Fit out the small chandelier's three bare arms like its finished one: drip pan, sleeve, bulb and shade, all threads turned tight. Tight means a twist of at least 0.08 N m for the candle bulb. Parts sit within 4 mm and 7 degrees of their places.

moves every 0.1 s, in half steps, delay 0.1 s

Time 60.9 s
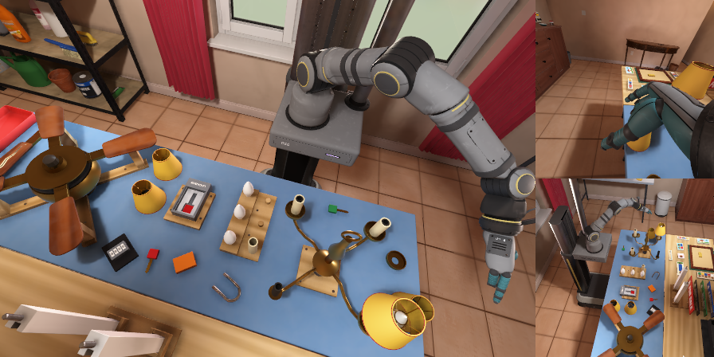C556 R635632273545581462437499423053t512495604i513583605m506537562e572566356

B505513500
hold
hold
hold
hold
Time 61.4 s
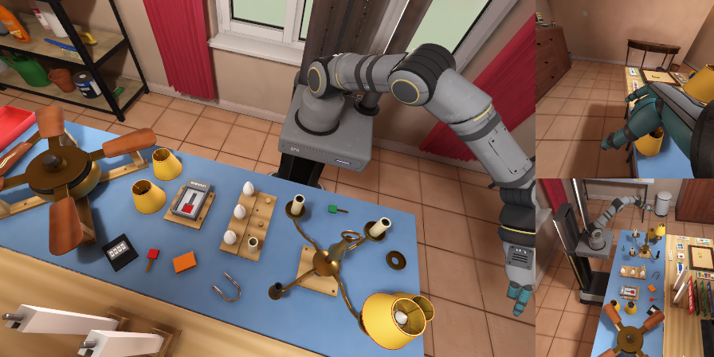C556 R638632270545580461437498423053t512495604i513583605m506537562e574566354

hold
hold
hold
R487508512500502500500
R475520523500504500500
R457534542502506500500
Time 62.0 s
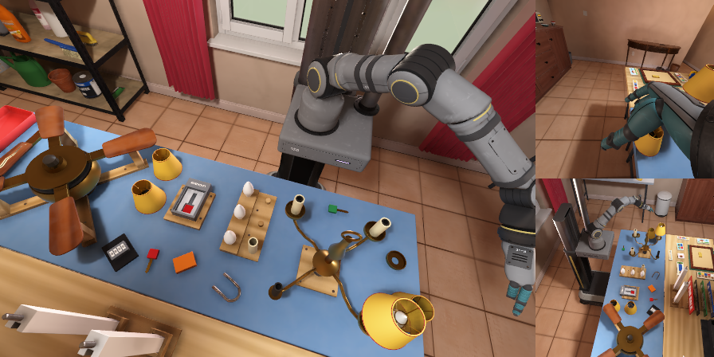C556 R638632271545580461436499423053t512495604i513583605m506537562e574565354

R443546558502508500500
R431560572502510502500
R422570581502512502500
R416578583502512502500
R416582585502512502500
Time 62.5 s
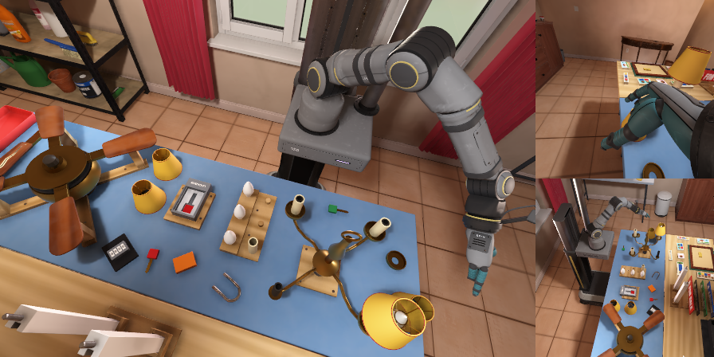C556 R626643283542581459432499427053t512495604i513583605m506537562e571558358

R416586583504512501500
R422588581504514501500
R432586567504512499500
R446578553502510500500
R466564531502508500500
